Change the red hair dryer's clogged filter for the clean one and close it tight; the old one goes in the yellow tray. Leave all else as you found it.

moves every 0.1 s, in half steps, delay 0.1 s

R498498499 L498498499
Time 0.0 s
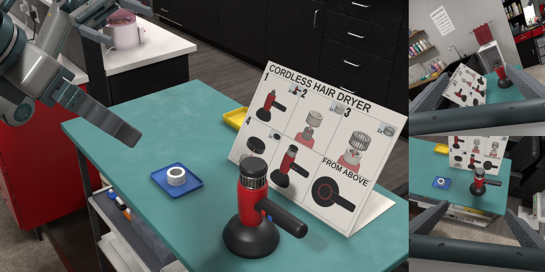C532 R461581395546577545567504425128e439570291 L450595537575508434435530430128e356652544

B504502500
B515505500
B528510500
B538514500
B544516500
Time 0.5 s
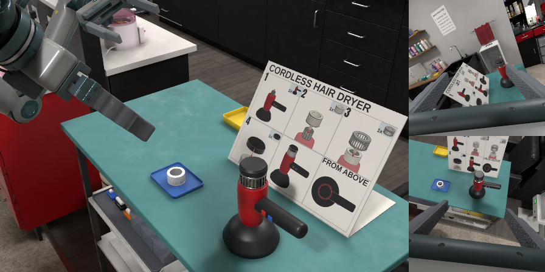C532 R467581399546576545566504425128e444570295 L456595542575508434435531430128e361652548

B545517501
B540515501
B531511500
B518506500
hold
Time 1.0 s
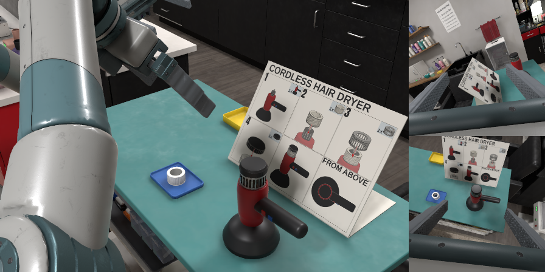C532 R487581415546577545567503425128e463570309 L475596557575508434435530430128e379652563

hold
hold
hold
hold
hold
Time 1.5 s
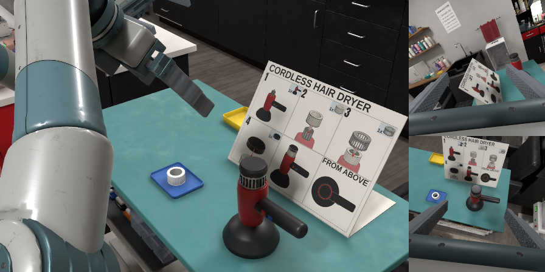C532 R486581414546577545567504426128e464570310 L474595556575508434435530430128e381652563

hold
hold
hold
hold
hold
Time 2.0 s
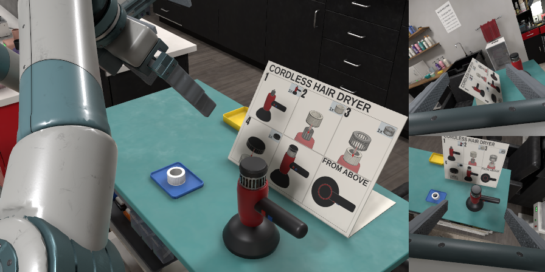C532 R486581414546577545567504426128e464570310 L475595556575508434435530430128e381652564

R522520498499486497460 L512508464511506506460
R543542495498472495460 L526516424524512510460
R561560491499460493460 L540524390535516516474e548470507
R571570490500456491482 L546528373541518517500e561464505
R574572489498454490500 L548530369543520518500e574458500
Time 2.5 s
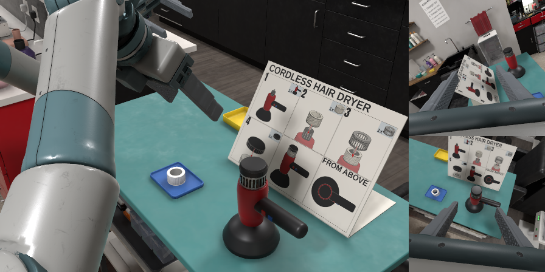C532 R493588414540576551577501437075e460575306 L480598545570521431429534439085e384650565

R575574490498452490500 L546530368543520518500e583452496
R574572492498452490500 L544530372542520520500e591446489
R574572492498452490500 L544530372542520520500e598442481
R574572489498454490500 L546528373544520519500e602434477
R574574489498454490500 L547528371544520519500e599420484
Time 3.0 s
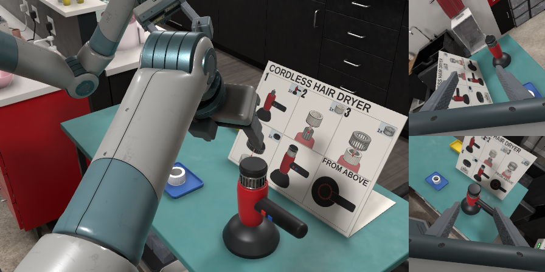C532 R509603412525575561594496466075e455585301 L490605518555550433417539461085e401640564

R573574491499454488500 L546528373543520518500e601412480
R573574491499452488500 L545528375542520520500e599400479
R571574490497452489500 L544528376542520520500e604398462
R571572490497452489500 L543526378543520518500e606384452
R571574490497452489500 L544526376543520518500e604380439
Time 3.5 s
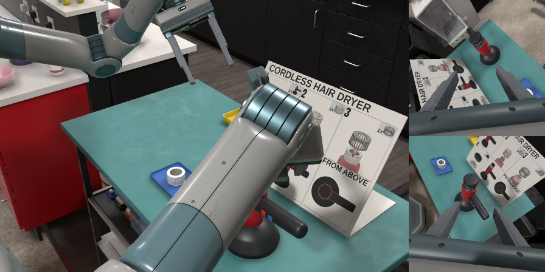C532 R524619410509574566599489499075e459593307 L501611492537575445407534485085e421622559

R571574490498452490500 L545524379543520518500e604376421
R566574494497454489500 L545524379543520518500e600374403
R557574498497454489500 L546524382543520518500e596376381
R543576509497454489500 L546522382543520518500e588382359
R526576520497454489500 L545522384543520518500e577382340
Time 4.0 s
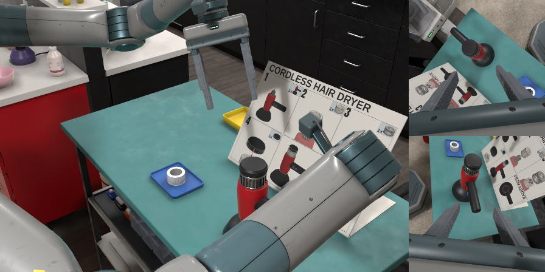C532 R539634408491575565593483532075e470599321 L511617467518593467403522508085e442598543

R508572531496456491500 L540532393543520518500e561402327
R496564534496462491500 L534542409541520517500e544424325
R492542528497474494500 L521558439537518515500e527442354
L511562465532516512500e513466385
L502548488521510507500e505486430
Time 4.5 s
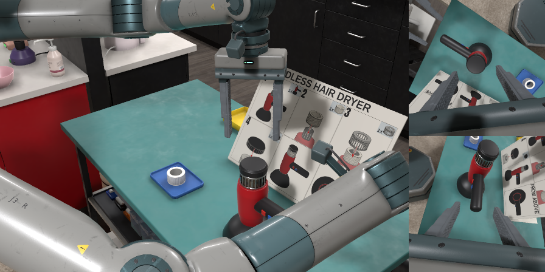C532 R541648413478577560581479555075e477603336 L519626448502600493403504525085e455579511

hold
hold
hold
hold
hold
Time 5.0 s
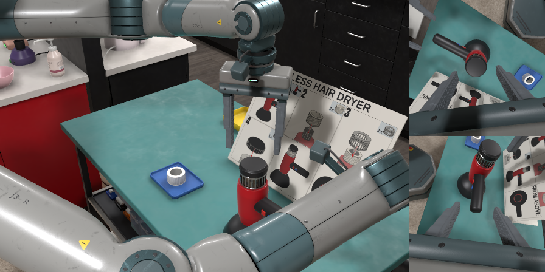C532 R540648414478577560580479557075e478603337 L519631448500600500404500529085e456577503

hold
hold
R495494502 L495496502
hold
hold
hold
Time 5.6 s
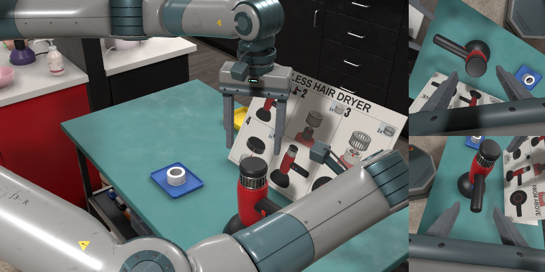C532 R540648414478577560580479556075e478603337 L519631447500600500404500529085e456577503

hold
R494518512500500500485 L496512498500500500489
R489540526 L496528498
R484558539 L498544499
R482564547 L497550501
R480560551 L497548501
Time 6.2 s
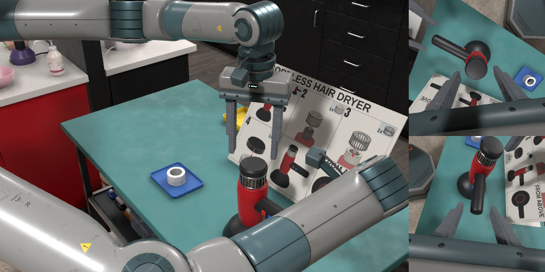C532 R539653417478577560580479556060e477606339 L519634447500600500404500529074e456579503

R480554546 L497542501
R485536533 L497530501
hold
R495506506
R496500503500500500460 L496500500501500498460
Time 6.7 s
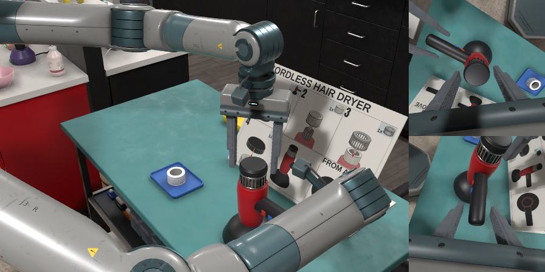C532 R536663424478577560580479556060e477611342 L519642447499600500404499529074e455584503

R496498503500500500460 L495498502500500500460
R496498503500500500460 L496498503500500500460
R496498503500500500490 L496498503500500500490
R497498501500500500490 L496498503500500500490
R497498501500500500490 L496498503500500500490
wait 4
L496498503500476500500
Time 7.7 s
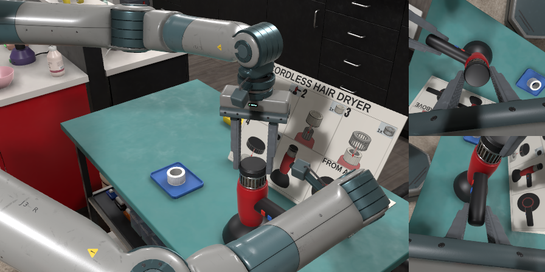C532 R536663424478577560580479556034e477611342 L519643447500600500404500529056e455584503

L496496503500450500500
L496496503500412500500
L496496503500384500500
L496496503500364500500
L496496503500354500500e498518487
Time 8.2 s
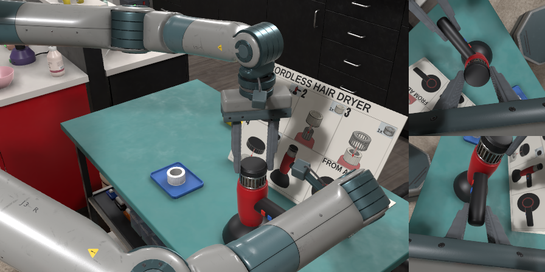C532 R536663424478577560580479557034e477611342 L519643447500600500402500480056e455584503

L496496503500352500500
L495496504501350498500
L495496504501350498500
L494496503501350498500
L494496503500350500500
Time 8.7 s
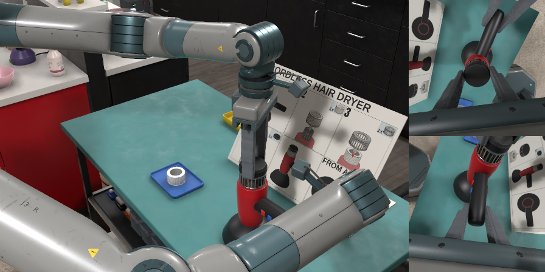C532 R536663424478577560580479557034e477612342 L520643447500600500467500406056e455587502

R497498501 L495498502500350500500
L495498502500350500500e498520483
L495496502500350500500
L495496502500352500500
L496496500500352500500
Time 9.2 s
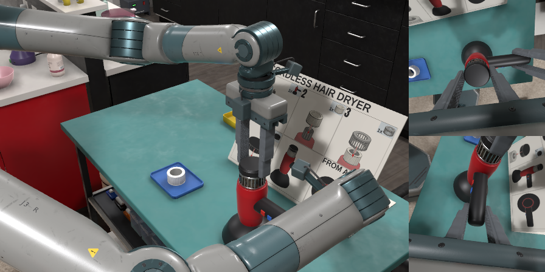C532 R536663424477577560580479557034e477612342 L519643447500600500566500425056e454591501

L496496500500352500500
L496498500500352500500e495520479
L496498500498352499500
L496498500498358499500
L496498500498398499500
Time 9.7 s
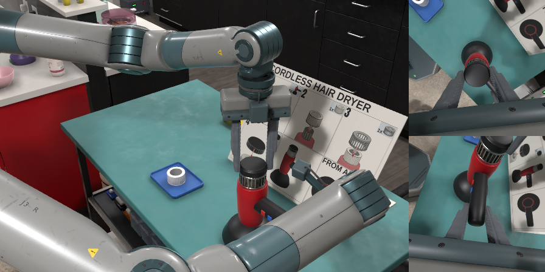C532 R536663424477577560580479557034e477612342 L519642447500600500598500518056e454595498

L496498500500442500500
hold
hold
hold
hold
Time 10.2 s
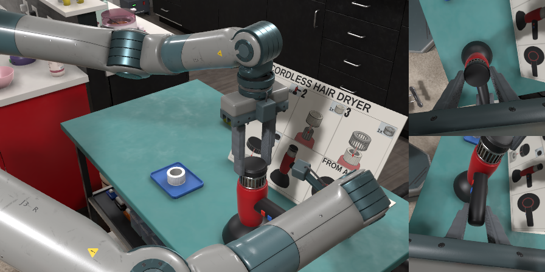C532 R536663424477577560580479557034e477611342 L519642447500600500586500551056e453597497

L497498501500504500512
L497498501498514499500e504488502
L497496501500552500500e507458517
L496496503500594500500e512438524
L496496503500624500500
L497498505499638502500
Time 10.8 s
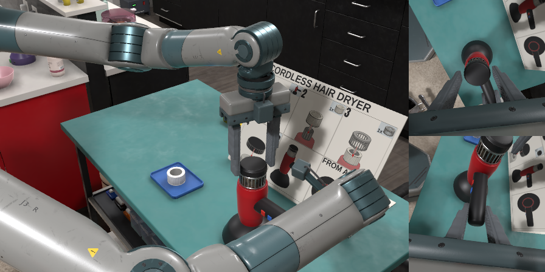C532 R536663424477577560580479557034e477611342 L519642447500600501596500529068e454592500

L496498503497642501500
L496498503498644499500
L497498501498646499500
L497498501500646500500
L497498501500646500500
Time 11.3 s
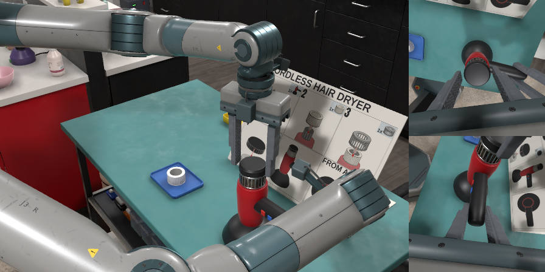C532 R536663424477577560580479557034e477612342 L519642447500600500577500436068e455586503

L497496501500644500500
L496498503500644500500
L496498503500646500500
L496498503500646500500
L497496501500646500500
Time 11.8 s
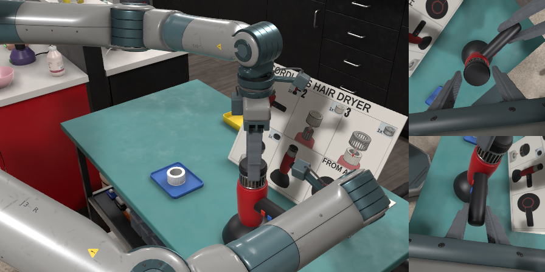C532 R536663424477577560580479557034e477612342 L519643447500600500486500401068e455583503

L497496501500644500500
L497498501500646500500
L497498501499646502500e499498493
L496498503499646502500
L496498503499644502500
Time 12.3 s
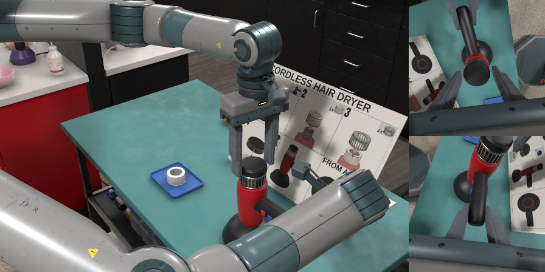C532 R536663424477577560580479557034e477612342 L519642447500600500408500461068e455581504

L497496501500644500500
L497498501500646500500
L496498500500646500500
L496498500500646500500
L497498501500646500500
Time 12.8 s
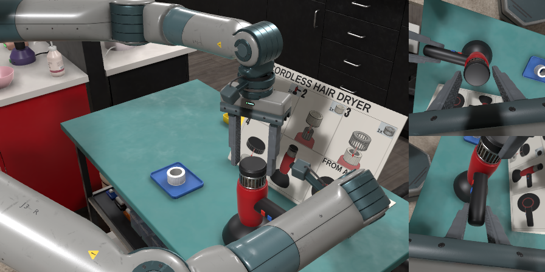C532 R536663424477577560580479557034e477612342 L519642447500600500419500558068e456579504

L496498503500644500500
L496498503500644500500
L496498503500646500500
L496498503500638500500
L497496501500600500500
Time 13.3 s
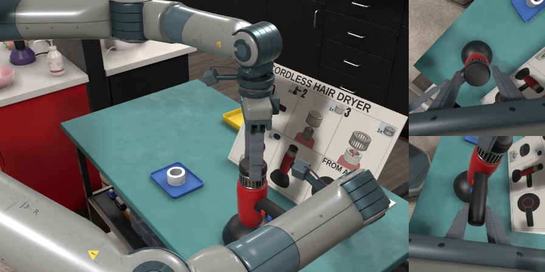C532 R536663424477577560580479557034e477612342 L519643447500600500507500600068e456578504

L497496501500546500460
L497498501500474500460
L496498503500414500460
L497498501500376500490e498512490
L497498501500360500490
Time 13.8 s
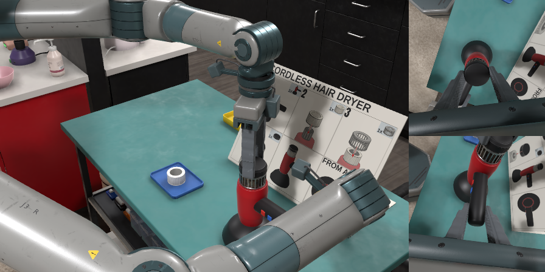C532 R536663424477577560580480557034e477612342 L519642447500600500529500596055e456577504

L497498501500354500490
L496498503500352500500
L496498503500352500500
L496498503500352500500
L496498503500352500500
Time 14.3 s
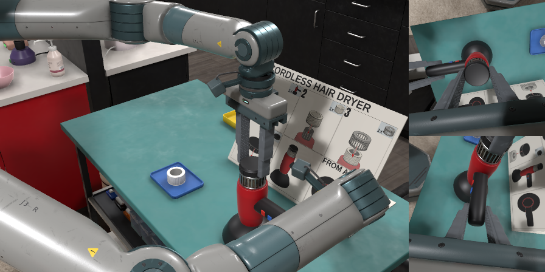C532 R536663424478577560580480557034e477611342 L519642447500600500435500576054e455579504

L496498503500352500500e501512489
L496498503500352500500
L496498503500352500500
L496498503500350500500
L495498502500350500500
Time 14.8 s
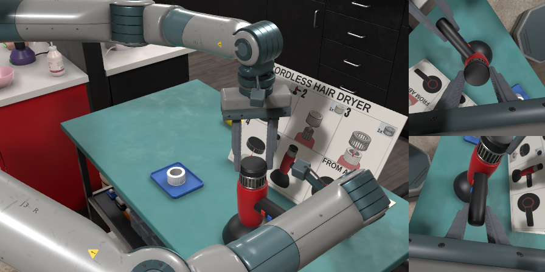C532 R536663424477577560580480557034e477612342 L519642447500600500402500482054e455581504

L495498502500352500500
L495498502500352500500e499518488
L497498501500352500500
L496498500500352500500
L496498500500352500500
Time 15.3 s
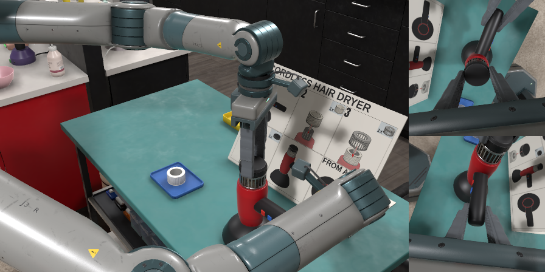C532 R536663424477577560580480557034e477612342 L519642447500600500466500406054e455583504

L496498500500352500500
L496498500500350500500
L496498500500350500500
L496498503500352500500
L496498503500352500500
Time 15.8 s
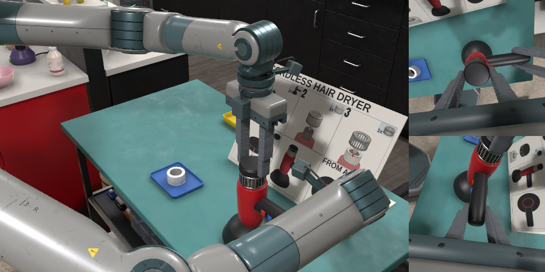C532 R536663424477577560580479557034e477612342 L519642447500600500565500424054e455585503

L496498503500352500500
L496498500500352500500e498520483
L496498500500352500500
L496498500500358500500
L497498501500396500500
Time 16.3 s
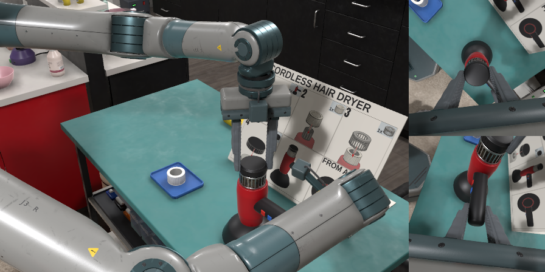C532 R536663424477577560580479557034e477611342 L519642447500600500599500517054e455588502

hold
hold
hold
hold
hold
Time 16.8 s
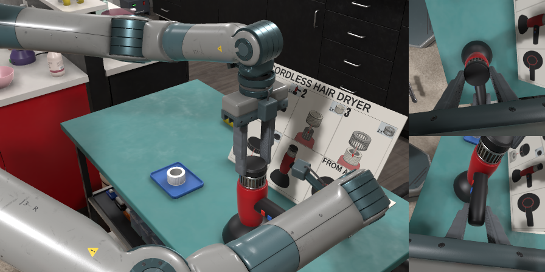C532 R536663424477577560580480557034e477611342 L519642447500600500581500558054e455590501

L496498500500504500514
L496498500500514500500
L496498503500552500500
L496498503500594500500
L496498503500626500500
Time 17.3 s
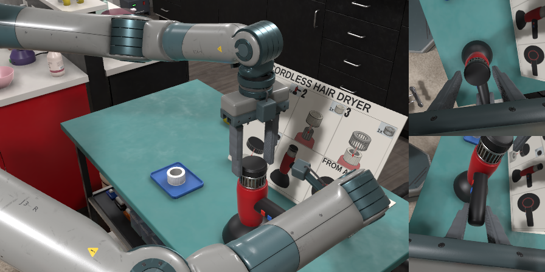C532 R536663424477577560580480557034e477611342 L519642447500600500589500545068e455589501

L496498503500642500500
L496496503498646499500
L498496504500648500500
L496498503500648500500
L497498501500648500500
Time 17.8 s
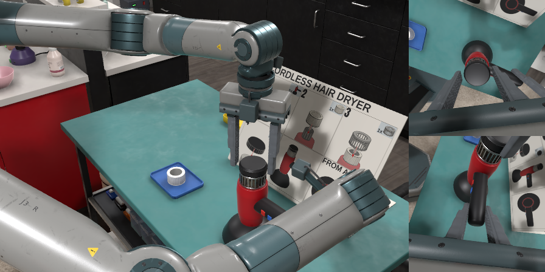C532 R536663424477577560580480557034e477611342 L519642447500600500587500450068e455586503

L497498501500648500500e499494497
L497498501500648500500
L497498501499648502500
L497498501499648502500
L497498501500648500500
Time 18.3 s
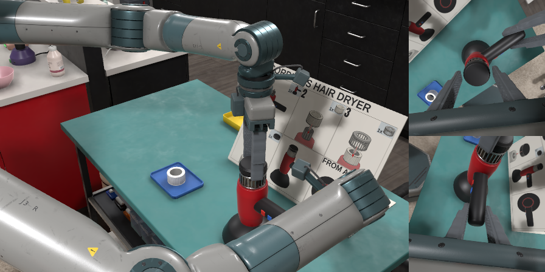C532 R536663424477577560580480557034e477611342 L519642447500600500501500400068e455584503

L496498503498648499500
L496496503498650499500
L496496503500650500500
L496498500500648500500
L497498501500648500500
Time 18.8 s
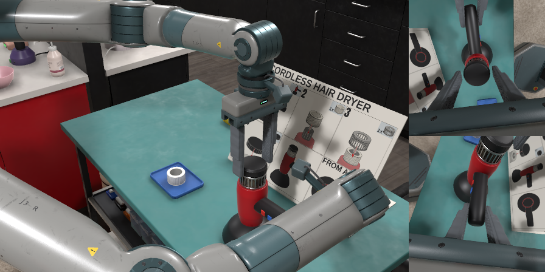C532 R536663424477577560580480557034e477611342 L519642447500600500414500450068e455581504

L497498501500648500500
L496496503500648500500e503500490
L497496501500648500500
L496498503500648500500
L497498501500648500500
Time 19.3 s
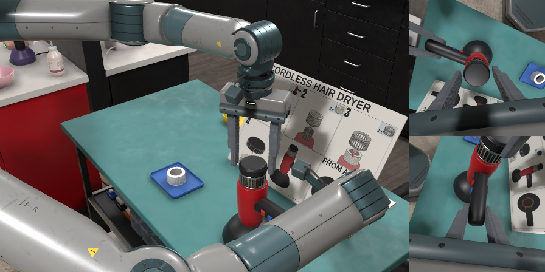C532 R536663424477577560580480557034e477611342 L519642447500600500413500549068e455580504

L496498503500648500500
L497498501500648500500
L496498503500648500500
L496498503500648500500
L496498503500642500500
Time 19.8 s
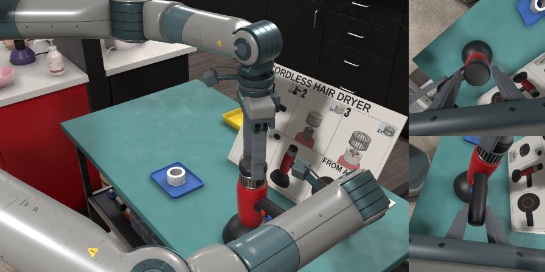C532 R536663424477577560580480557034e477611342 L519642447500600500498500600068e455578504

L497498501500602500500
L497498501500548500460
L496498500500476500460
L497496501500416500460
L496496500500378500490
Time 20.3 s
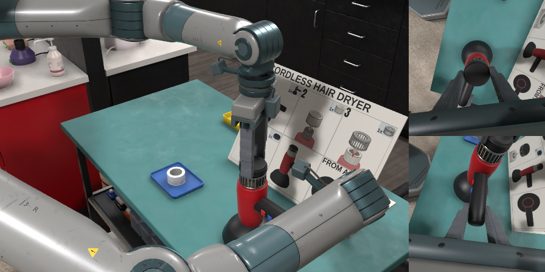C532 R536663424477577560580480557034e477611342 L519642447500600500539500592057e456577504

L496496500500360500490e501510489
L496496500500354500490
L496496503500352500500
L496496503500352500500
L496498503500352500500
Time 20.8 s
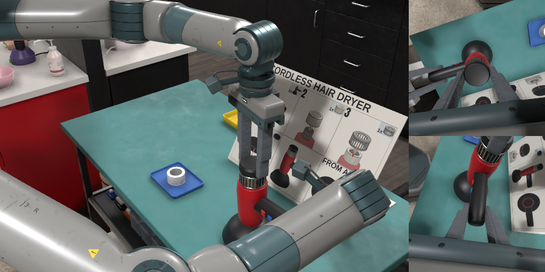C532 R536663424477577560580480557034e477612342 L519642447500600500446500584057e456578504

L496496503500352500500
L495496502500352500500e501512489
L496496500500352500500
L496496500500352500500
L496496500500352500500
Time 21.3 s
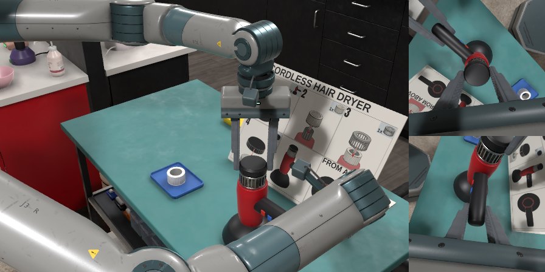C532 R536663424477577560580480557034e477612342 L519642447500600500400500496057e455580504

L497496501500352500500
L496496503500352500500
L496496503500352500500e500512487
L495496502500352500500
L496496500500352500500
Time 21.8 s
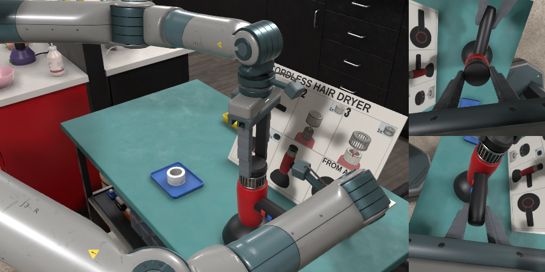C532 R536663424477577560580480557034e477612342 L519642447500600500453500412057e455581504

L496496500500352500500
L496496500500352500500
L497496501500352500500
L496496503500352500500e497518489
L496496503498352499500
